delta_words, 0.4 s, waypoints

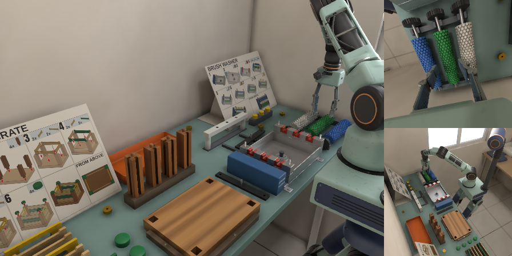R 565 547 1258, 0 100 0, -73 0 68, 61. Base. Camera 654, 0 45 89, 100 0 0

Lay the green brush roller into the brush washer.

R left 1 down 63 tipaway 0 B500500500
